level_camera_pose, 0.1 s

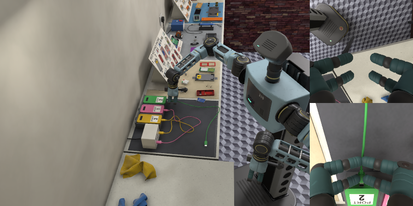R -18 1283 1434, -5 100 1, -19 0 -98, 0, tips 19 -4 107, 19 6 108, -19 10 107, -19 -10 108. L 315 1120 735, 0 100 0, -44 0 -90, 26, tips 19 21 109, 19 -21 109, -19 -21 109, -19 21 109. Base. Camera 1321, -7 66 75, 99 11 0
R495821609495600501481500402000t500500500i500500500m500500500r500500500 L579780434500600500456500410026t500500500i500500500m500500500r500500500 B500500500

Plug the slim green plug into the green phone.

R494821609495600501481501402000t500514486i500478475m500479478r500521477 L579780434500600500456500410025i500501500
